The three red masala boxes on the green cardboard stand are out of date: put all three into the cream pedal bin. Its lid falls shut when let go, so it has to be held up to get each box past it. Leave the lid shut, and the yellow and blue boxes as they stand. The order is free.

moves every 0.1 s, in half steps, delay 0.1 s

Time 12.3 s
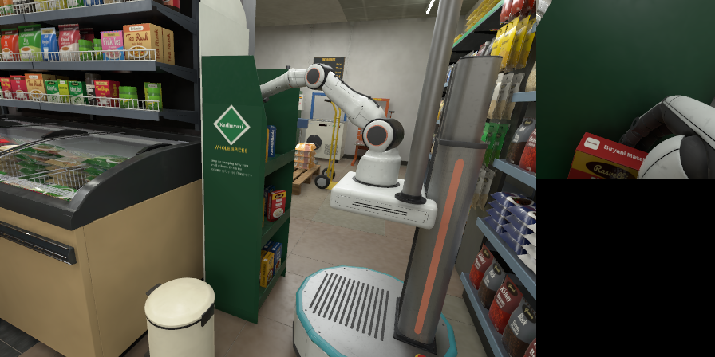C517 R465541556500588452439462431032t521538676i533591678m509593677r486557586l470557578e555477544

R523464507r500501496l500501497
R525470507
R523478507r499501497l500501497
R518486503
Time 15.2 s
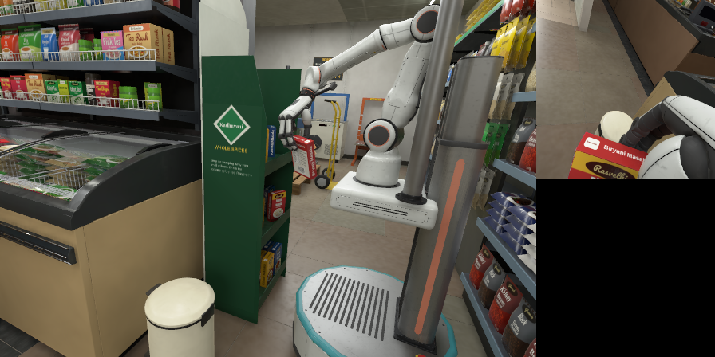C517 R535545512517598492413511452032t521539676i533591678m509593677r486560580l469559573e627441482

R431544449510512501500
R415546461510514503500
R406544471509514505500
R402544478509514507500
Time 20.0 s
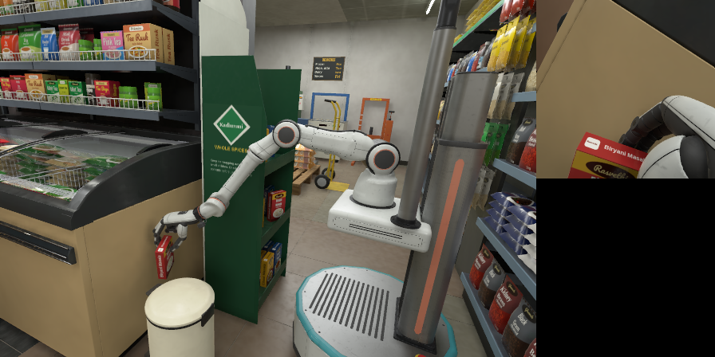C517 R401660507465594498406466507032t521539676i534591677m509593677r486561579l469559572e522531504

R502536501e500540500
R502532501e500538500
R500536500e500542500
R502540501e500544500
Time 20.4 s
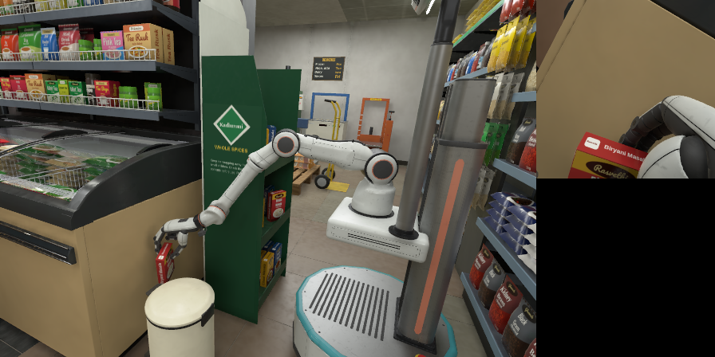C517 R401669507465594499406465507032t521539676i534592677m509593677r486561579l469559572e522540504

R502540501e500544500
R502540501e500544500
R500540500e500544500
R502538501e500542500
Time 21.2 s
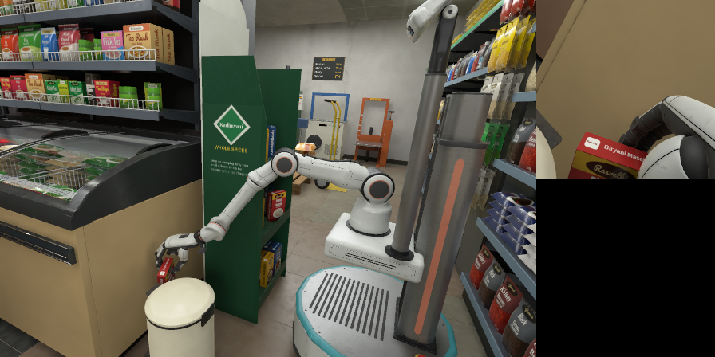C517 R402688507465594499406466507032t521539676i534592677m509593677r486561579l469559572e522559504

R502528501e502532501
R502518501e502522501
R500508500
hold
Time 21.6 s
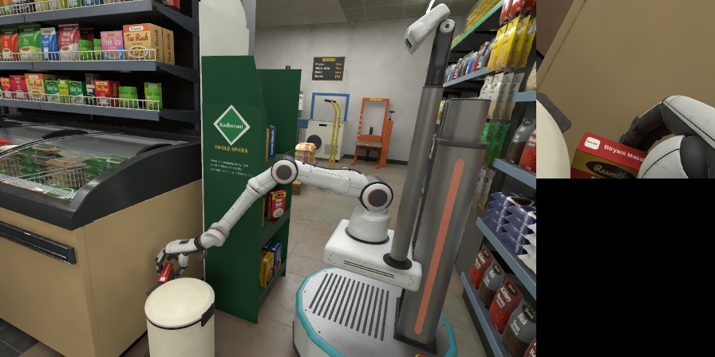C517 R401694507465594499406465507032t521539676i534592677m509593677r486561579l469559572e522566504

hold
hold
hold
hold
R497502495499498502500
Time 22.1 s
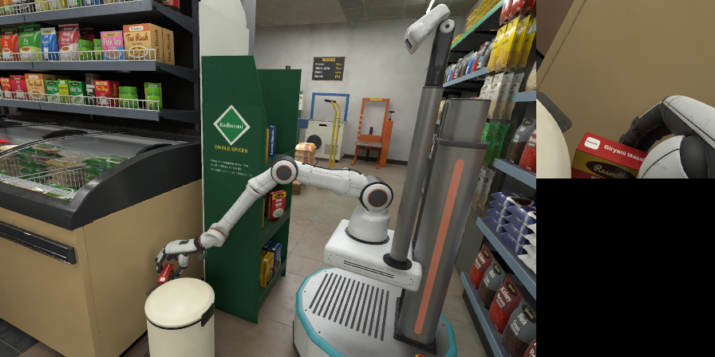C517 R401694507465594499406465507032t521539676i534592677m509593677r486561579l469559572e522567504

R492508491497496503500
R489514487495494505500
R486514484495492505500
R487514480495492505500
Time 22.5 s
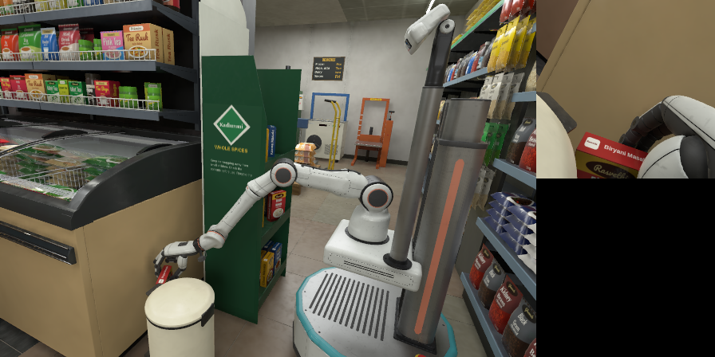C517 R400696505464593496407464505032t521539676i534592677m509593677r486561579l469559572e522570504

R489514480493492504500
R491514479493490504500
R493508479495490505500
R493496479495492503500
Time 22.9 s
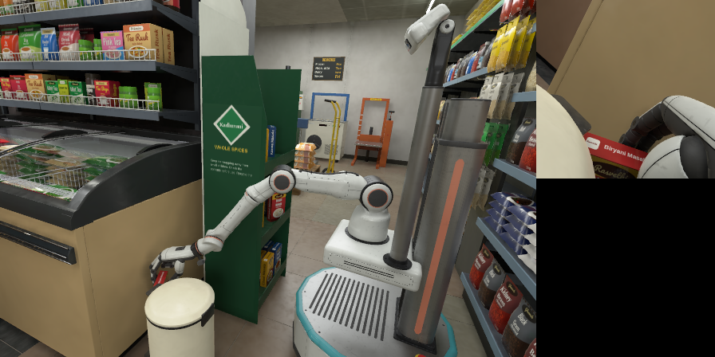C517 R397699500462592489407462500032t521539676i534592677m509593677r486561579l469559572e521577504

R493484481498494501500
R496470486500496500500
R499458489502496499500
R500450494504498499500
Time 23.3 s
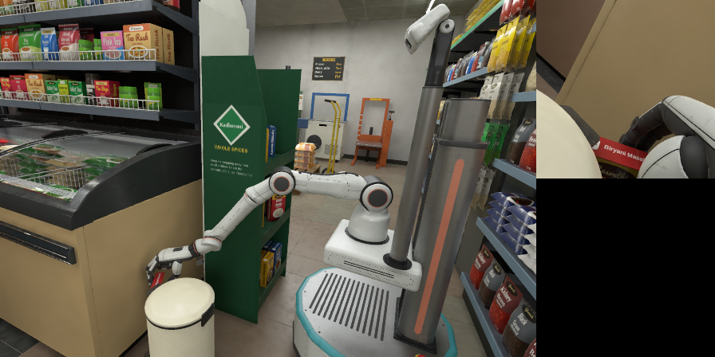C517 R395697496462591486408461496032t521539676i534592677m509593677r486561579l469559572e521577504

R501448496506498500500
R505444495507496498500t504526492m499489496
R505440495507494498500
R509434492508490500500
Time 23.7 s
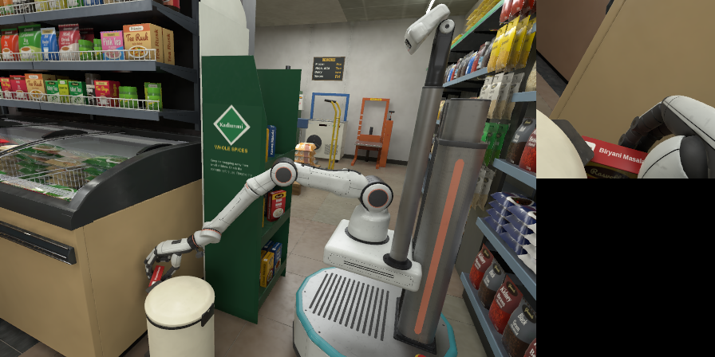C517 R395687495463592489408462493031t520540676i534591677m508593677r486561579l469559572e522567503

R512430489510488501500
R512428487510486503500
R513430485512484503500
R516428482512480503500
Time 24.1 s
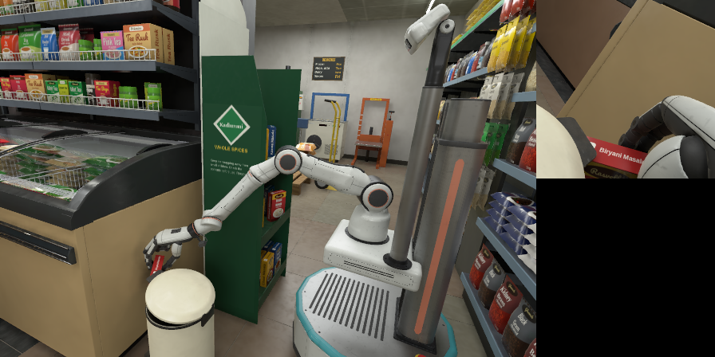C517 R397673493462592493409462482031t521540676i534591677m508593677r486561579l469559572e526554502

R519428478512478503500
R523434479510478503500
R527436477510478503500
R532442474508478502500
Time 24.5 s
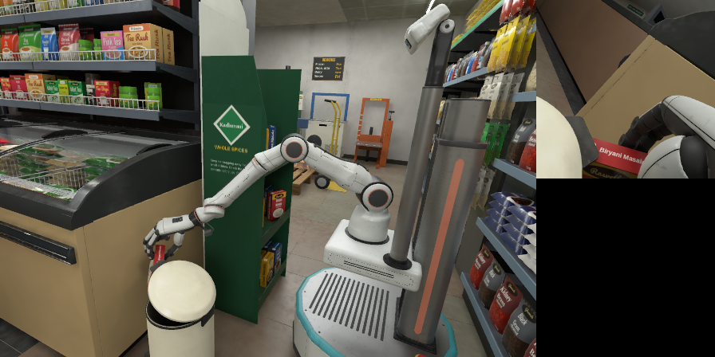C517 R401658489460592496415461465031t521540676i534591677m508593677r486561579l469559572e531543501

R538442469504476501500
R542450468501476496500
R545458467499476496500
R542468468495478495500
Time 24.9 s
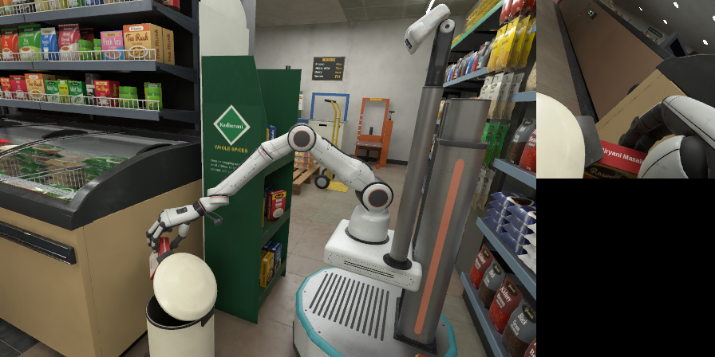C517 R408646482460591494422462449031t521540676i534592677m508593677r486561579l469559572e537533501

R539478474494480492500
R529486479496486493500
R520492487497492495500
R512496493497494495500
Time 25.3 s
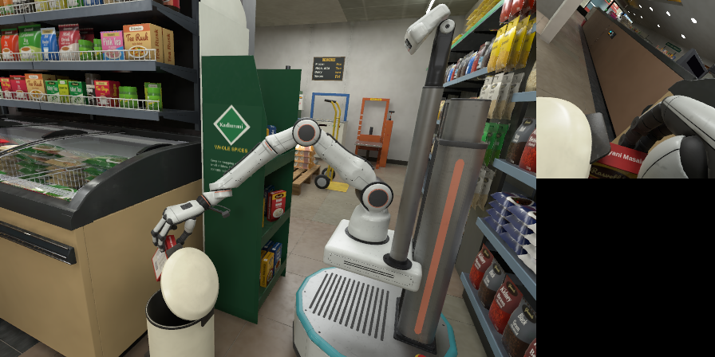C517 R416641476464592487429464440031t521540676i534592677m508593677r486561579l469559572e540528501

hold
hold
hold
hold
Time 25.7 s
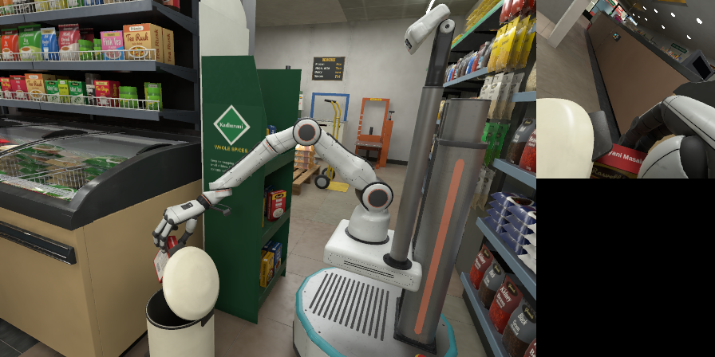C517 R417641475467593485430465438031t521540676i534592677m508593677r486561579l469559572e540528501

hold
R500496500
R500494500
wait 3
R504498495498498499500
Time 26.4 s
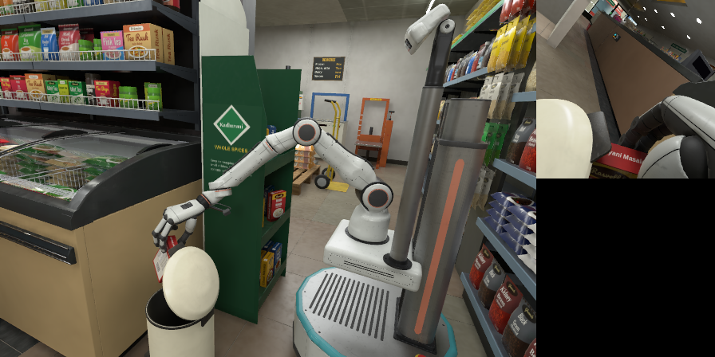C517 R417641475467593485430465438031t521540676i534592677m508593677r486561579l469559572e540528501

R504500487494494498500
R506502479491488495500
R509506476490484491500
R511512470489482488500
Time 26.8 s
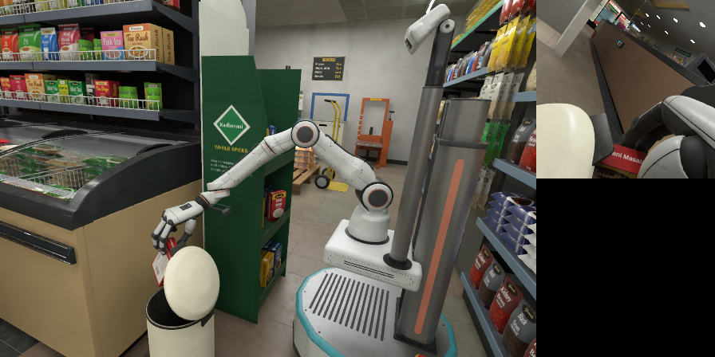C517 R418641471470593479433464435031t521540676i534592677m508593677r486561579l469559572e539530502

R509516467487482486500
R507528469487482486500i498486496m500489496
R508540473488482484500
R512552479488482484500
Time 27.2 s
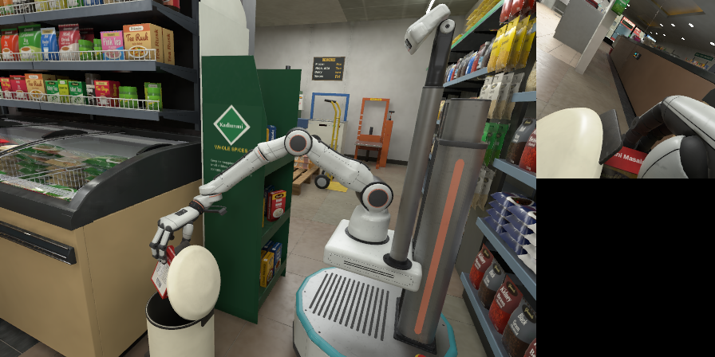C517 R420647464484593468438465429031t521540676i534591677m508593677r486561579l469559572e533538502

R517554484488484484500
R524560490488484484500
R524562495492482485500
R523570498495482490500
